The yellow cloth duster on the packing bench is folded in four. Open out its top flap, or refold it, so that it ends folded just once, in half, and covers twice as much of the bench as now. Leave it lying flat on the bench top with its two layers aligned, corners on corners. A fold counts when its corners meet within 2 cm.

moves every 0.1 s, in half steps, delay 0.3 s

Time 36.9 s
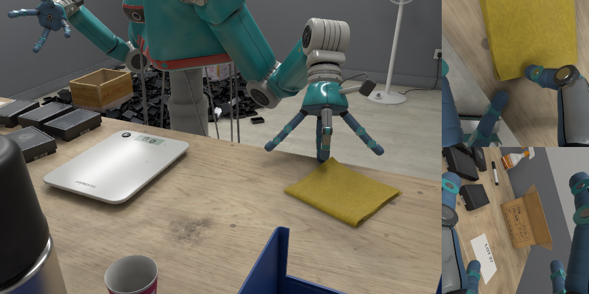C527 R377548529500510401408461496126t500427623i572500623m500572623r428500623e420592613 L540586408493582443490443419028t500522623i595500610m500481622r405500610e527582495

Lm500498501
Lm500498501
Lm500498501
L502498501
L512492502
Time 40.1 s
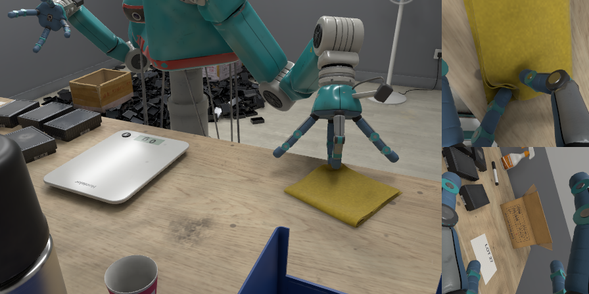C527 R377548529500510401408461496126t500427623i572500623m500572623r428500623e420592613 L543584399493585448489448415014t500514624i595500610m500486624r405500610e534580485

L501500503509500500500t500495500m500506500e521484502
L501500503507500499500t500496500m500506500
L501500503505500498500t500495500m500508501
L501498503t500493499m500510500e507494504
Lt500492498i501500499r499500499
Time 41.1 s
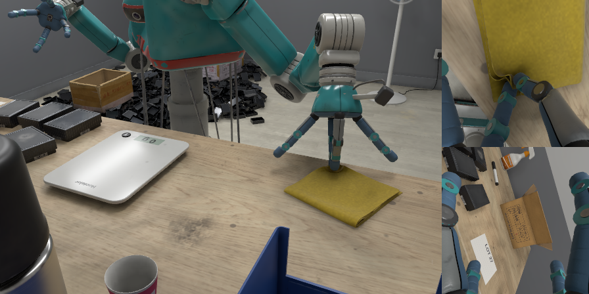C527 R377548529500510401408461496126t500427623i572500623m500572623r428500623e420592613 L543585401495590456490456411000t500507626i595500610m500494628r405500610e541575485

L502468479493484501500i495500504r505500504
L503472481494486499500i495500503r505500503e511492483
L501484489496492500500e510490494
Li498500501r502500501
L500498500i495500503r505500503
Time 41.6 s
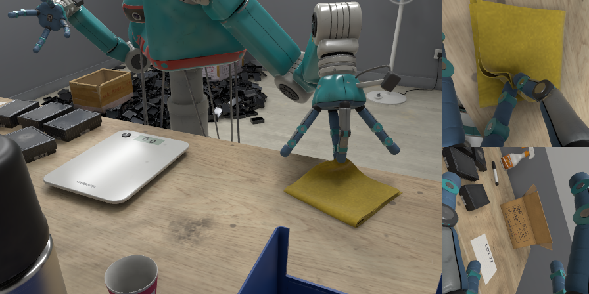C527 R377548529500510401408462496126t500427623i572500623m500572623r428500623e420592613 L544579396500587451500451413000t500507626i588500615m500494628r412500615e543573481

Li494500503r506500503
L501498498
L502496488
L502494470i496500502r504500502
L501492451500502500500
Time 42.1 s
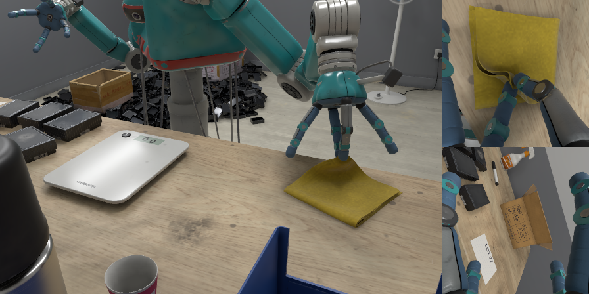C527 R377548529500510401408461496126t500427623i572500623m500572623r428500623e420592613 L544577394502586450503450414000t500507626i580500620m500494628r420500620e544572480

L497492440500504500500
L488494435500506500500
L481496436500508500500
L473498439500512500500
L466498444500516500500e490496445
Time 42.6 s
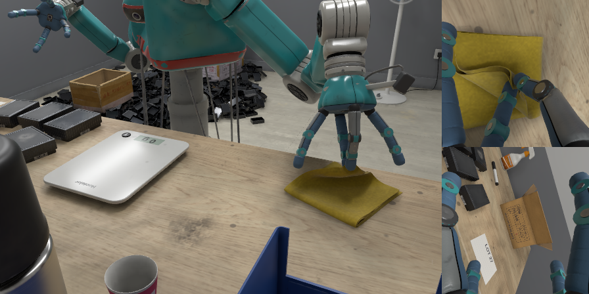C527 R377548529500510401408461496126t500427623i572500623m500572623r428500623e420592613 L544576385501586450502450414000t500507626i576500622m500494628r424500622e546570471

L461496453500524500500
L458496463500530500500
L462498474500532500500
L465498480497534501500
L466498483497534501500
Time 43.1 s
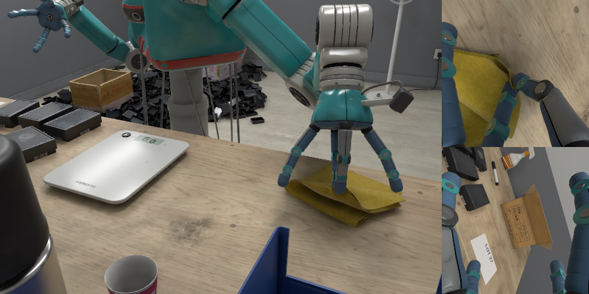C527 R377548529500510401408462496126t500427623i572500623m500572623r428500623e420592613 L536576370494587451490450414000t500507626i576500622m500494628r424500622e546568457

L467498485500534500500
L465498489500534500500
L466500492500534500500
L463502494499534502500e491498482
L463504497499534502500e490500484
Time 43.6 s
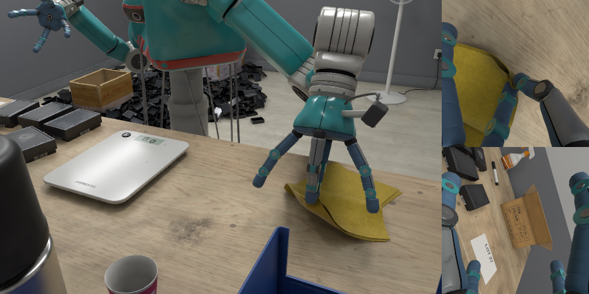C527 R377548529500510401408461496126t500427623i572500623m500572623r428500623e420592613 L525576363478587455461450422000t500507626i576500622m500494628r424500622e546565450

L462506499500534500500e493498483
L464508500500534500500e494496481
L465508498500534500500
L466512500500534500500
L465514502499534502500
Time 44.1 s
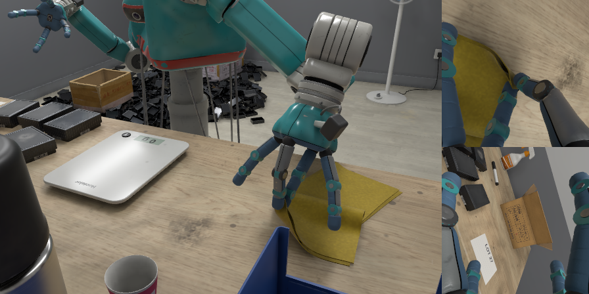C527 R377548529500510401408462496126t500427623i572500623m500572623r428500623e420592613 L515578362465587465439450439000t500507626i576500622m500494628r424500622e545563446

L463516501499532502500
L468514501500528500500
L475512501500522500500
L486506502500512500500
hold
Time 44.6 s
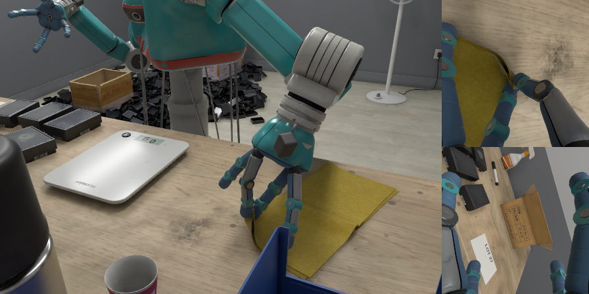C527 R377548529500510401408461496126t500427623i572500623m500572623r428500623e420592613 L505582363455586477423450460000t500507626i576500622m500494628r424500622e543563441

L500498500
hold
L500498500
L496500503
L490500506
L487502507
L487502507
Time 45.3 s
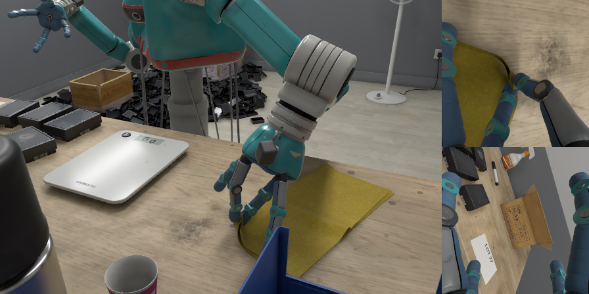C527 R377548529500510401408461496126t500427623i572500623m500572623r428500623e420592613 L502583363454587480420450466000t500507626i576500622m500494628r424500622e542562439

L493500505
L496498503
hold
hold
hold
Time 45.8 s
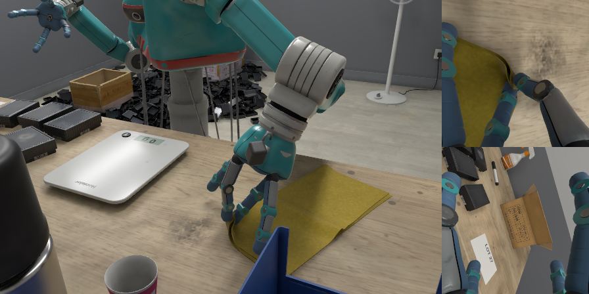C527 R377548529500510401408461496126t500427623i572500623m500572623r428500623e420592613 L500584365454587480420450466000t500507626i576500622m500494628r424500622e541564440

Lt500491494i504500498m500516492r496500498
Lt500506497i512500494m500497497r488500494
Lt500519498i514500492m500479498r486500492
Lt500520498i516500489m500476496r484500489
Lt500516499m500478497
Li507500494m500489498r493500494
Lt500502500
hold
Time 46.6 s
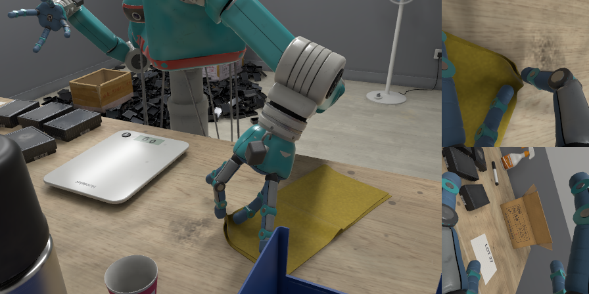C527 R377548529500510401408461496126t500427623i572500623m500572623r428500623e420592613 L500584365454587480420450466025t500521624i589500615m500483625r411500615e541564440

Li502500498r498500498
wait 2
Li503500497r497500497
L502486501
L504470502e501494494
L507452504e506486489
L512438506e521468490
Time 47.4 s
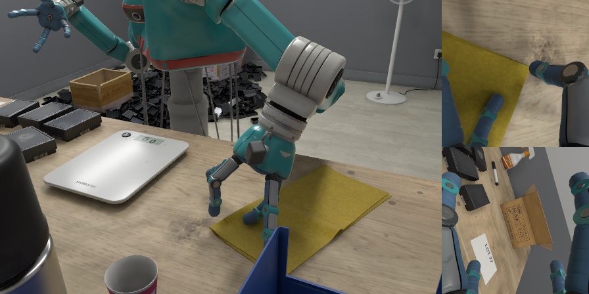C527 R377548529500510401408461496126t500427623i572500623m500572623r428500623e420592613 L500584365454587480420450466042t500528623i594500610m500472623r406500610e541564440

L522432509e536452496
L529432513e536452500
L535436516e531460505
L539442516e537452512
L539450516e535454516
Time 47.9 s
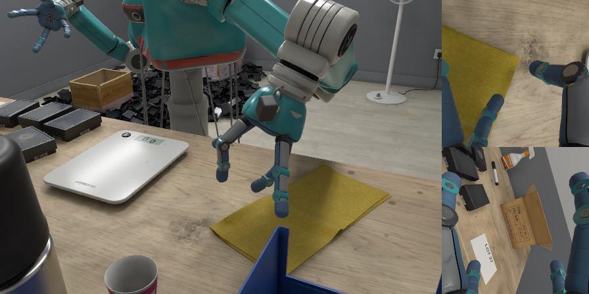C527 R377548529500510401408461496126t500427623i572500623m500572623r428500623e420592613 L503570366454587480420450466042t500528623i594500610m500472623r406500610e546557438

L537460515
L522476509
L507490504
hold
hold
